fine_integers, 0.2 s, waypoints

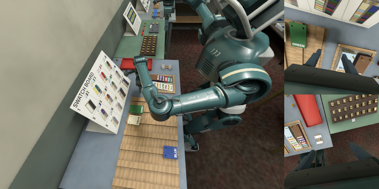R 333 -377 1088, 0 0 -100, -1 -100 0, 110. L 465 39 875, 0 0 -100, -1 -100 0, 66. Base. Camera 361 584 1515, 12 -60 -79, -99 -13 -5
33275,-37702,108764,31377,-103,24,11000,46481,3935,87535,-31373,199,32,6614,0,0,0

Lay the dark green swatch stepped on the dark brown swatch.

33267,-37715,108764,31372,-105,24,11000,47841,8332,87132,-31350,199,56,6614,-13,-3,0
